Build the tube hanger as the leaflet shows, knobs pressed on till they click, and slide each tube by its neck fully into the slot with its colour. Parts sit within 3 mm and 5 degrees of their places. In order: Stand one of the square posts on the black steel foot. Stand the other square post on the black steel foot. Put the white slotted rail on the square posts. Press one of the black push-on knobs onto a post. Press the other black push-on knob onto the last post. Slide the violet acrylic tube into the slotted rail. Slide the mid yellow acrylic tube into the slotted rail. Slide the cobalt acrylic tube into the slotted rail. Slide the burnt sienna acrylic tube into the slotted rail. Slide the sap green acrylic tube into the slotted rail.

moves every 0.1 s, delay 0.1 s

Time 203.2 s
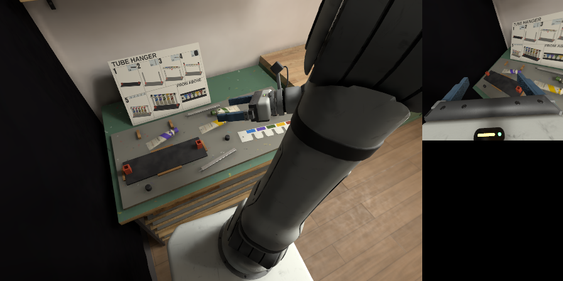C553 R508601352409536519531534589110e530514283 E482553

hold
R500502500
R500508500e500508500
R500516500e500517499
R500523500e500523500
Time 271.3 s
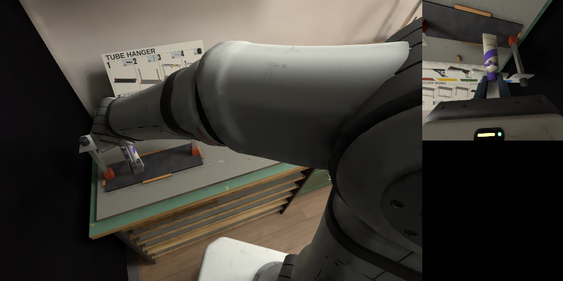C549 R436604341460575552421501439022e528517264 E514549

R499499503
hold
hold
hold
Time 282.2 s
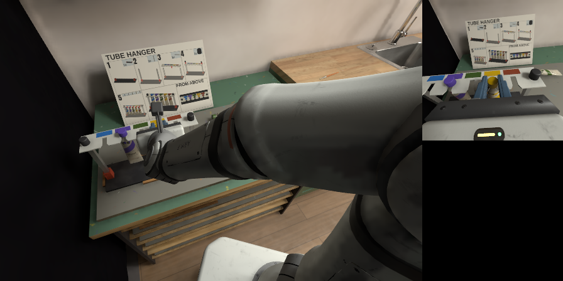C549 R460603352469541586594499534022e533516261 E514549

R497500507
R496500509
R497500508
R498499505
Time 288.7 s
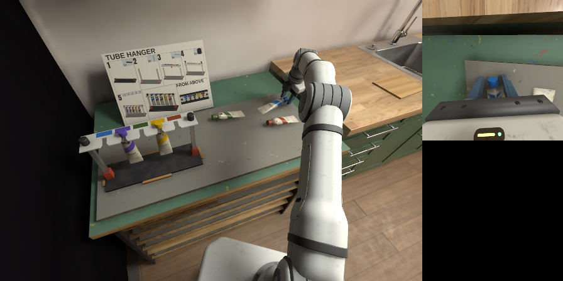C549 R589649443502598519545516412031e566576342 E514549

hold
hold
R500497500
R500488500
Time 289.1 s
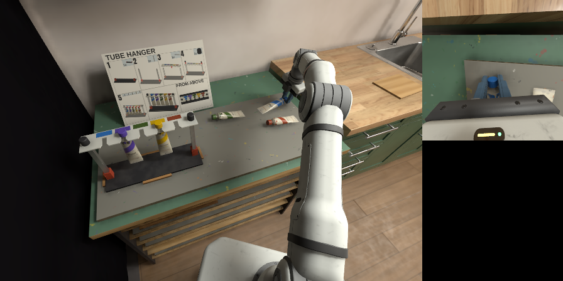C549 R589649442502598519545516412022e566576342 E514549

R499476500
R494465497501500499500
R487459493502500498500
R475455487503500497500
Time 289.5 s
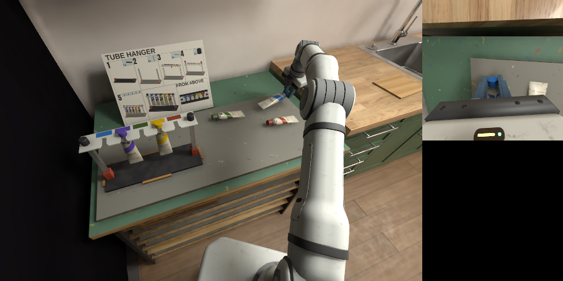C549 R587638442503598521545517412022e564569339 E514549

R464454481505501495500
R456457475507501494500
R452460471508501494500
R452463469509501495500
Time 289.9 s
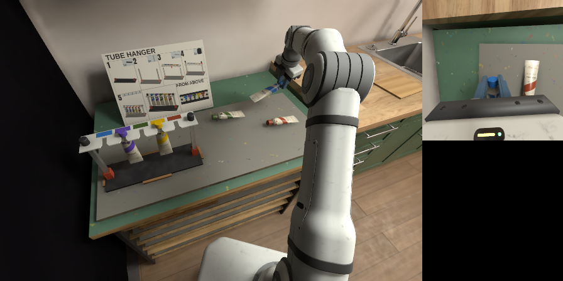C549 R573622434510595528546521414022e556551329 E514549

R451465468510500495500
R450465468511499495500
R450465467512499495500
R450466468513498496500
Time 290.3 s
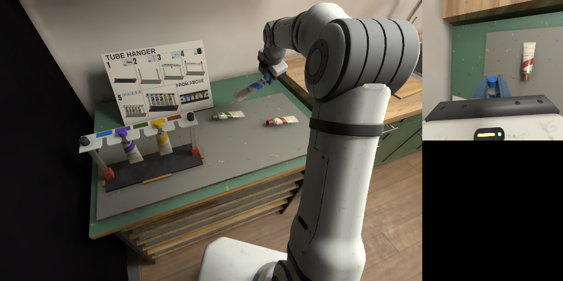C549 R551606420518588545548532418022e543529304 E514549

R450467467513497497500
R450467466513496498500
R449467465513496498500
R449467465513495499500
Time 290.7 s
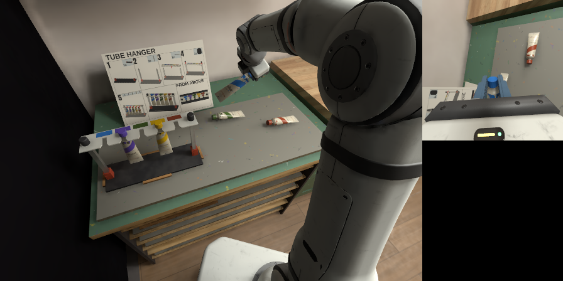C549 R531593406519577562554545428022e538520283 E514549

R449468465513494499500
R450469464513493500500
R449469463514492500500
R449470462514491500500
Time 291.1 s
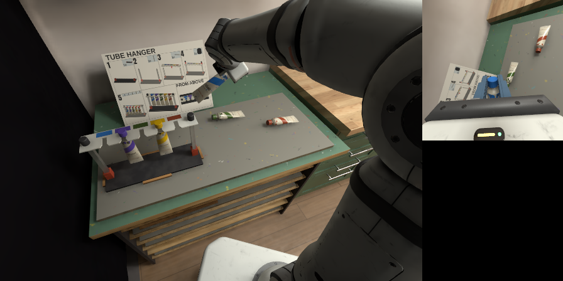C549 R510580391513563577560556444022e539516265 E514549

R449472460514490500500
R449476458513489500500
R449480456513488498500
R450487454513488496500
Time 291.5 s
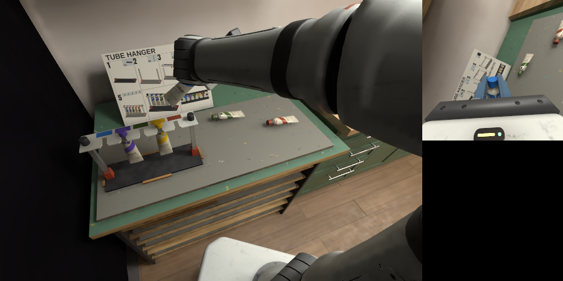C549 R490570374501547588568565465022e544515253 E514549

R451492452513487495500
R453498450513486493500
R454504449514485490500
R453512450515485488500
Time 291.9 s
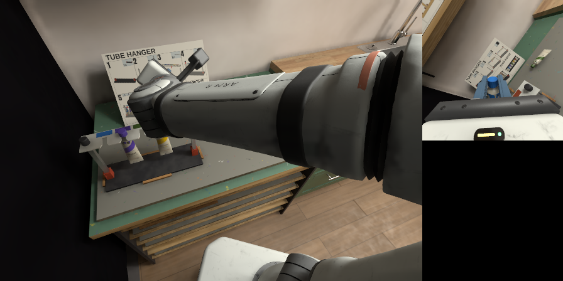C549 R470568353487529595578562492022e549515250 E514549

R453519453515485486500
R453527458515484484500
R452535463515484482500
R452542471515485481500
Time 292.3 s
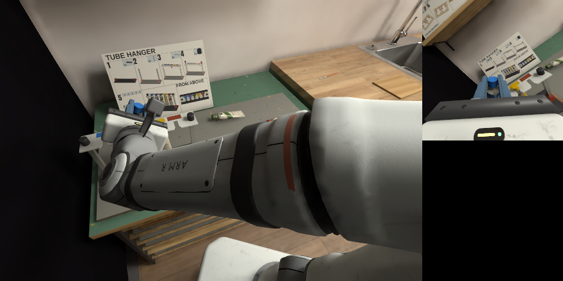C549 R451578335470513595588543521022e539515255 E514549

R453545477514486480500
R457543485513487481500
R463538491511489483500
R472529497509492487500
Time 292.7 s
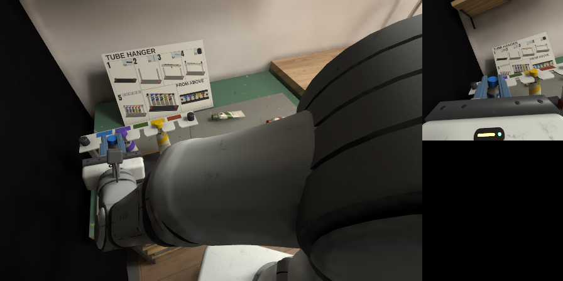C549 R434595328456506590589514543022e517519260 E514549

R480521500506494491500
R487514502504496494500
R490510502503498496500
R494505501502499498500
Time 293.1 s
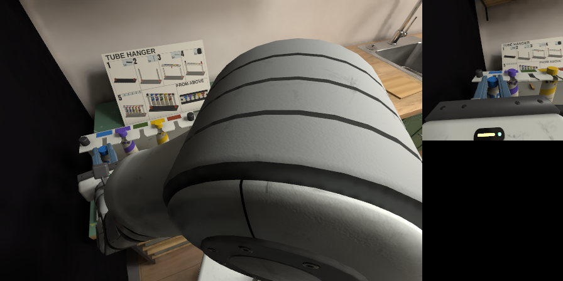C549 R427602328451504587587502549022e507523263 E514549

R498502500
hold
hold
hold
R498500507500499499500
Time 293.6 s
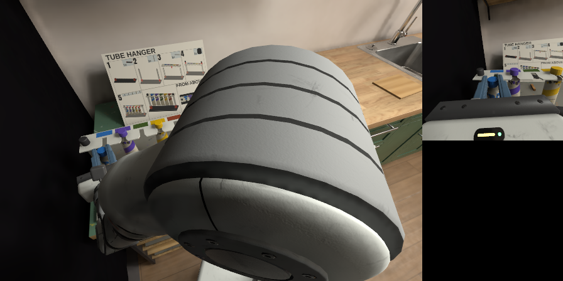C549 R427602328451504587587501549022e506523263 E514549

R495501514500499498500
R493501518
R494500517
R495499515
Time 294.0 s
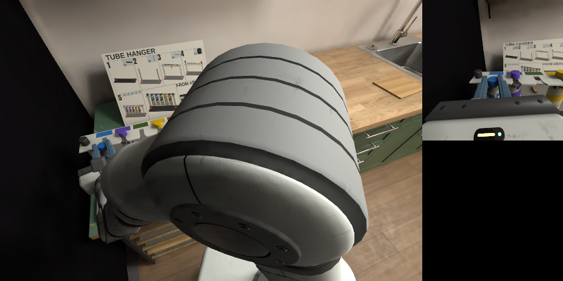C549 R424603334450505586587499550022e505524266 E514549

R496500514
R497500509
hold
R500499500
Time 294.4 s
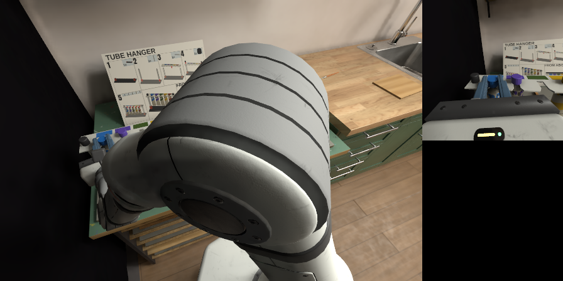C549 R423603338450505586587499550022e504525268 E514549

hold
hold
R499499504
R498499507
R497500509
